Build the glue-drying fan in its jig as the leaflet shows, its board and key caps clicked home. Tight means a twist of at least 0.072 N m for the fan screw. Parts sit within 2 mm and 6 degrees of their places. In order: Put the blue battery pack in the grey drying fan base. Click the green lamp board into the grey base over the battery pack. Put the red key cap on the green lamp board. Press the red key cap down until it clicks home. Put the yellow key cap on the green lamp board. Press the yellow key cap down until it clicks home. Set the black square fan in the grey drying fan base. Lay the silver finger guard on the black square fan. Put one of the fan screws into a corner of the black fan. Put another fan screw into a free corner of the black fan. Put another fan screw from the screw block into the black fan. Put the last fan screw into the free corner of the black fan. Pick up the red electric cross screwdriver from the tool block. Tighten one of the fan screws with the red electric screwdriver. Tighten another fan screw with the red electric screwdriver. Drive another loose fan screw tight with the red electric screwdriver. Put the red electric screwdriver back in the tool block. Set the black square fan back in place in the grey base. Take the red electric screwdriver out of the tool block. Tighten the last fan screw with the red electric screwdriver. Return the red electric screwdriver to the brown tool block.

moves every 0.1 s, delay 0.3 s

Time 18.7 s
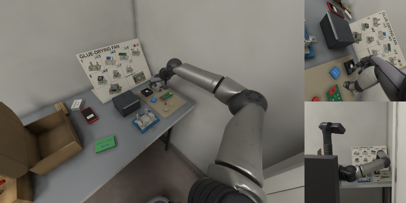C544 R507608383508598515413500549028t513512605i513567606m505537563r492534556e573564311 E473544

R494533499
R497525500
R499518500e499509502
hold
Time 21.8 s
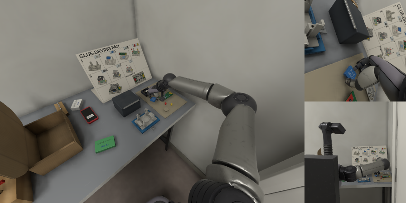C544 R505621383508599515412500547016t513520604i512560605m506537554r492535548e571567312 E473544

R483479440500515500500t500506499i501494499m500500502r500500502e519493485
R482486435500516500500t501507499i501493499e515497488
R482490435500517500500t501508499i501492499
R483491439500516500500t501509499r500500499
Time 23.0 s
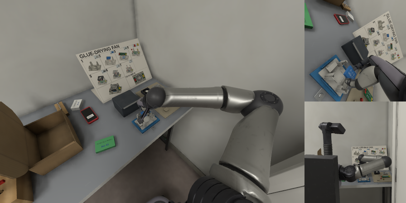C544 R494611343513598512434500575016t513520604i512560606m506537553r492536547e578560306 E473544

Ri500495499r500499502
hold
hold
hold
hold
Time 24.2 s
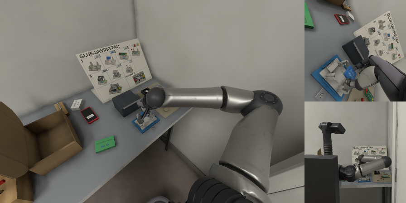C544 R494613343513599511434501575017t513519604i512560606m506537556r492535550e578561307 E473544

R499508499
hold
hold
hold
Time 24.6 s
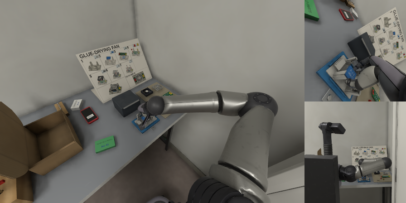C544 R494621343513598512433500574017t513519604i512560606m506537556r492535550e577563308 E473544

R500500499
R500502499
R500504499
R499505500
R499504500
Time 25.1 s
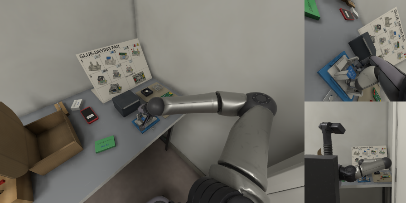C544 R494622343513598512433500574017t513519604i512560606m506537556r492535550e577563308 E473544

hold
hold
Rt500504499i501496499m500500501
R500500499t500501500i500498500
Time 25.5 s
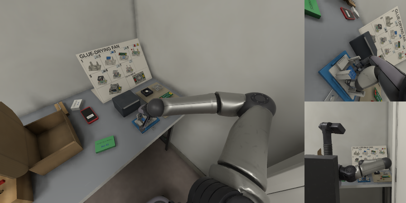C544 R494623344513598512433500574017t513519604i512560606m506537556r492535550e577564308 E473544

R500499499t500499500i500501500m500500499
R499498499t500498500i500502500m500500499
R499496499t500497500i500503500
R499491499t500496500i500504500
R499482499t500495500i500505500m500499503r500499502
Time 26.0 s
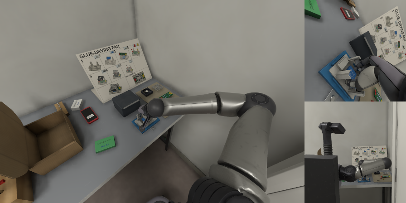C544 R494623343513598512433500574019t513518604i512561606m506537556r492535550e577564308 E473544

R499473500m500500504r500499504
R499468500m500500505r500499504e504495496
R500469499r500500503
R500475499i501500500m500500502
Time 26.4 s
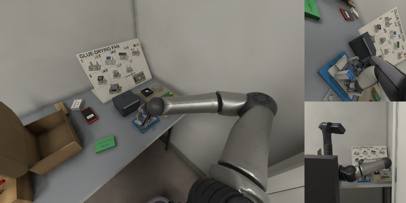C544 R494620343513598512433500574025t512514604i512566606m506537557r492534551e578562307 E473544

R500483499m500500501r500500501
R499491500m500500501
R499496500
hold
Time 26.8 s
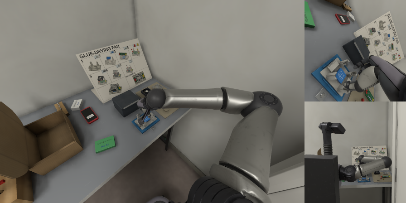C544 R494610343513598512433500574027t512512604i512567606m506537561r492534555e578561306 E473544

hold
hold
Rt500497500i499503500
Rt500490501i499510501
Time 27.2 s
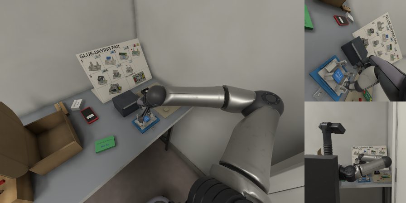C544 R494609343513598512433500574027t512512604i513567606m506537562r492534555e578560306 E473544

Rt500483500i500517499
Rt501481499i501517498
Ri501512498
hold
Rt500498499
hold
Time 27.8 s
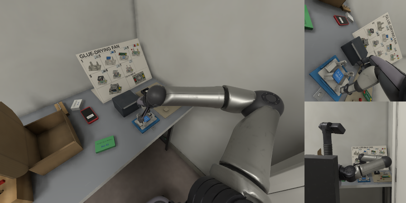C544 R494609343513598512433500574056t513493604i513586605m506537562r492534555e578560306 E473544

hold
hold
hold
hold
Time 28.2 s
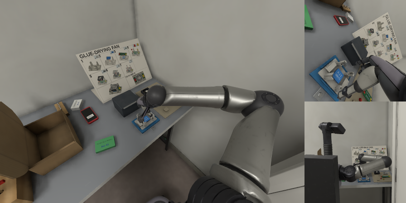C544 R494609343513598512433500574060t513490603i513588604m506537562r492534555e578560306 E473544

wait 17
R507499510499500501500t500505501i500496501
R515500522t500510499i500490498
R526502535498501503500t500515493i500488491
R532505544497501503500t500515487i500490488
R536507549497501504500t500510490i500493490
R536508551497501504500t499502499i500498499
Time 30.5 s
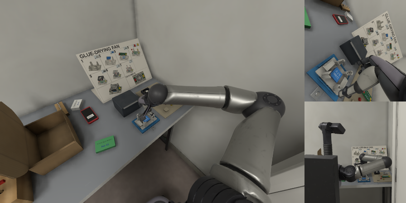C544 R497609348512599511433500574048t513497603i513579605m506537562r492534555e581562305 E473544

R537508551497501504500t500499499i500498497
R537508551497501504500t500500499i500500499
R537507550497501504500t500504498i500497499m500500499r500500499
R536507549497501504500t500502498i500499499m499500500r500500501
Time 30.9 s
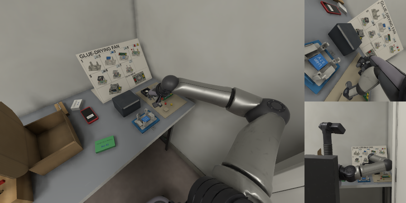C544 R509611364507600506434500575032t513509594i513570595m506537562r492534555e584566303 E473544

R533506546498501503500t500501499i500499499r500501500
R528507540498501503500t500502500i500498499m500500498r500500498e486504512
R520509528t500503500i500497499e488505511
R512512517t500500499i500500499m500500501r500500501e493507506
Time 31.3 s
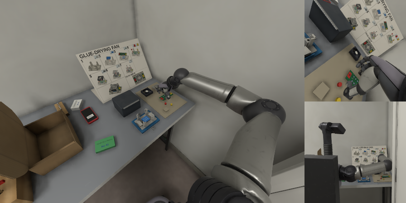C544 R521614381503600502435500576029t513511592i513568593m505537562r492534555e581566306 E473544

R506510508r500500502
Ri500502500
hold
R500499499500500500500
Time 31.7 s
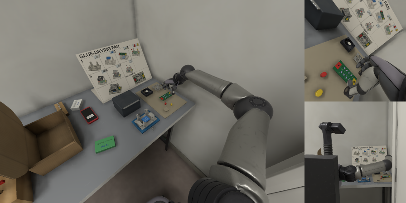C544 R528618391500600500435500576027t513512591i513566591m505537561r492534554e577568308 E473544

hold
hold
R499499499
hold
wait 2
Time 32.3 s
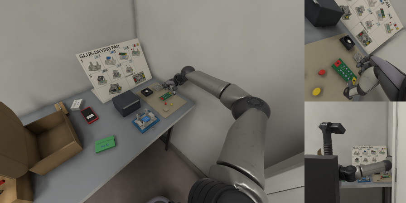C544 R528619391500600500435500576029t513511591i513568592m505537562r492534555e577568309 E473544

hold
R495510500500499500500
R491519501500498500500
R491524501
R494521501
R497513500
hold
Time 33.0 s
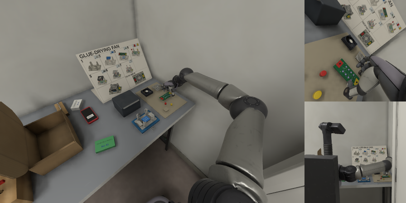C544 R526624392500600500434500575029t513511591i513568592m505537562r492534555e576569310 E473544

hold
hold
Rt500503500i500496500
Rt500506500i500495500
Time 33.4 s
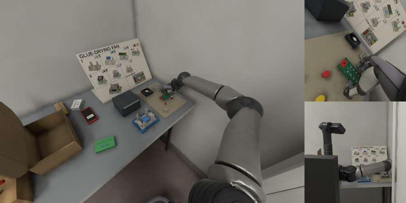C544 R525627392500600500434500575029t513511591i513568592m505537562r492534555e575570311 E473544

Ri500495500
Ri501495500
Ri501495500
Rt500497500i500499500
Rt500501499i500497499m500500499r500500499
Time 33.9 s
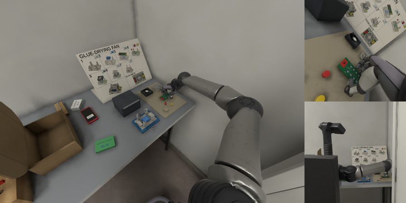C544 R525627392500600500434500575021t513516591i514562592m505537562r492534555e575570310 E473544

Rt500503499i500496498m500500497r500500497
Rt501506499i501494498
Rt500507498i501493498m500500497
Ri501492498m501500497r500500498
Rt500508498i501491497r500500498
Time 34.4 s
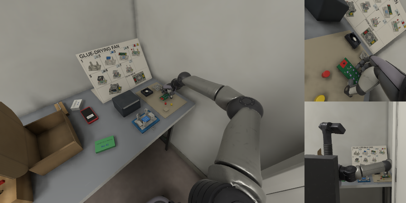C544 R525627392500600500434500575021t513515591i514561591m505537560r492534554e575570310 E473544

Ri502490497m500500497r500500498
hold
Rt501509497m500500498r500500498
R499492499m500500498
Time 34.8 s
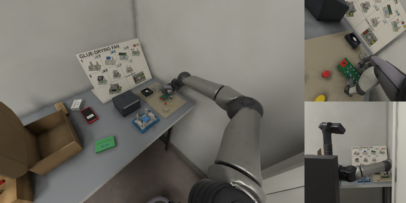C544 R525627392500600500434500575021t513515591i514561592m506537557r492534551e575570311 E473544

R499479498
R493468490i501490496m500501498r500501498
R485464476
R476466463
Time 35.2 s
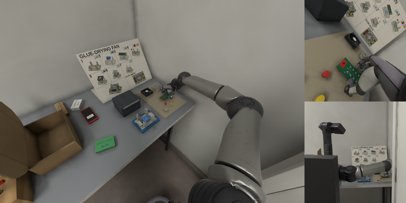C544 R525626392500600500434500575021t514516591i514561592m505537554r492534549e575569310 E473544

R471470455
R468474451t500508497r500501499
R467479450500499500500e513501489
R466484449e509501492
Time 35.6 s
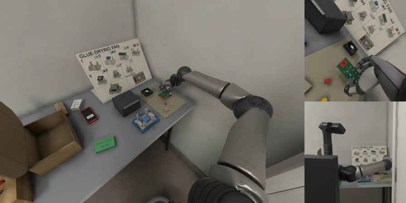C544 R520615384500600500434500575021t514516591i514561592m505538553r492535547e580566306 E473544

R466491448
R466497448
R466502448
R468505451499499500500
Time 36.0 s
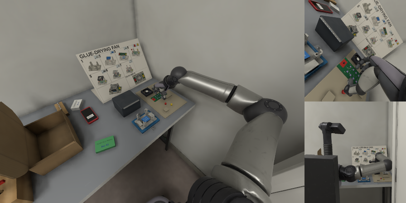C544 R509608367500600501433500575021t514516591i514561592m505538553r492536547e583565303 E473544

R471507457
R478511467
R486515480
R493518490
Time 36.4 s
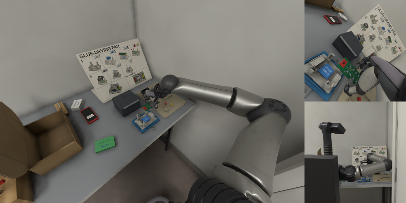C544 R498609350501600500433500574021t514516591i514561592m505538553r492536547e583564303 E473544

R498518496
R499517498
R500516499
R499512500
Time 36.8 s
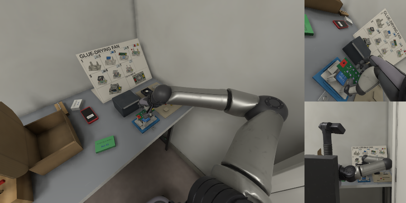C544 R494614344500600500433500574021t514516591i514561592m505538553r492536547e581564304 E473544

R499507500
hold
hold
R500500499
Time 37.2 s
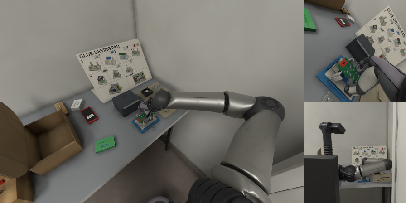C544 R494619343500600500433500574021t514516591i514561592m505538553r492536547e581565305 E473544

hold
hold
Rt499508497
hold
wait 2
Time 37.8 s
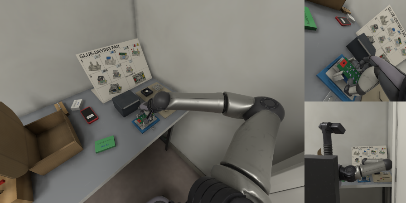C544 R494620343500600500433500574021t514516591i514561592m505538553r492536547e581565305 E473544

hold
R499500500500500501500
R499502501500499503500
R500504501500498504500
R500505500
R500505499
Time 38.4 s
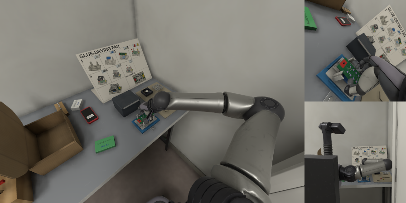C544 R494620343500600500433500574021t513516591i514561592m505538553r492536547e582565305 E473544

R499505499
R499506499
R499506499
R499505500
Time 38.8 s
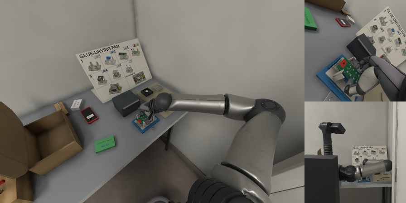C544 R494621344497600500431498573021t513516591i514561592m505538553r492536547e582566304 E473544

R499505500
R499504500
hold
R499499500
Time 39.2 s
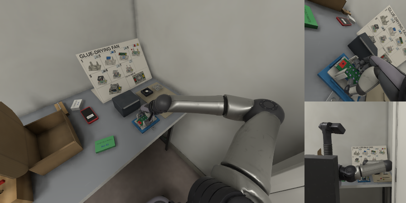C544 R494623344496600500431498573021t514516591i514561592m505538553r492536547e582567305 E473544

hold
hold
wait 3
R499502499
R499504499
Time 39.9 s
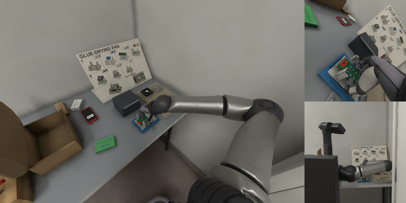C544 R494624344497600500431498573021t514516591i514561592m505538553r492536547e582567305 E473544

R499506499
R499507499
R499508500
R499509500
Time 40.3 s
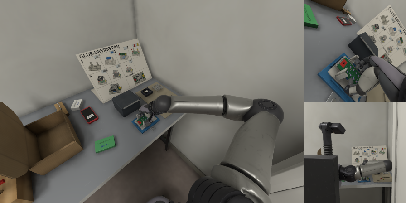C544 R494624344496600500431497573021t514516591i514561592m505538553r492536547e582567305 E473544

hold
hold
hold
R499509500
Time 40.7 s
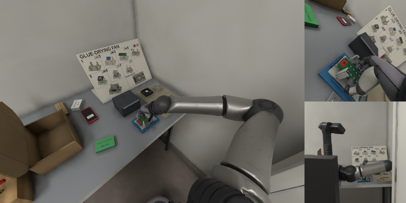C544 R494624344496600501431497573022t514516590i514561591m505538553r492536547e582567305 E473544

R499510500
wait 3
R499507500t499504500i501494499
R499505500t500501500i500499500
R499503500t500498500i500501500
R499501501t499497500i499503500
R499496500t499496500i499505500
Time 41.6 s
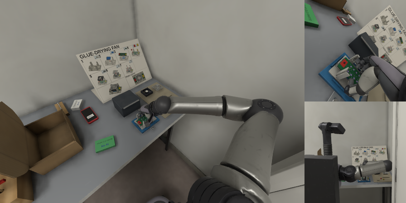C544 R494625344496600501431497573022t513516590i514561591m505538553r492536547e582567305 E473544

R500488500t499494501i499507500m500499502r500499502
R500477499t500495501m500500505r500499504
R500468499t500498500m500500505r500500505
R499464499m500500505r500499505
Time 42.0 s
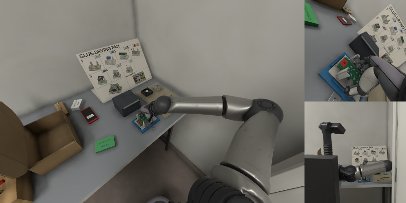C544 R494624344497600500431498573027t513512590i513565591m505538553r492536547e582567304 E473544

R499465499m500499504r500499504
R499472499m500499504r500499503
R499481499r500500502
R500490499
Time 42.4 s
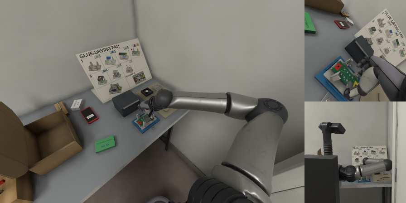C544 R494614344496600500431498573031t513509591i513569591m505537559r492534553e583564303 E473544

Rr500500501
hold
R499499500
hold
